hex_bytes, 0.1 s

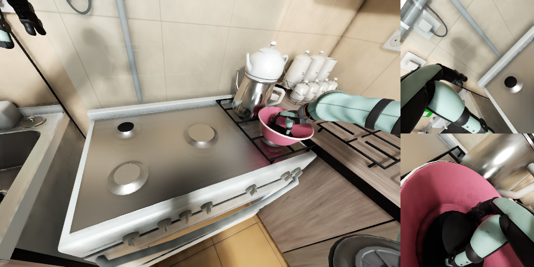R 358 345 432, 0 100 0, -22 0 98, 68, tips 12 -1 104, 18 80 105, 3 80 106. L -265 56 257, 0 100 -1, 37 0 -93, 81, tips 13 10 103, 18 -89 104, 3 -90 105. Camera 402, 7 68 73, 100 -10 0

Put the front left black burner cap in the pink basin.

80580280980080080053D7FA7C57FA8008337FA7FF819800800800800800800800000800800800800800800800800800
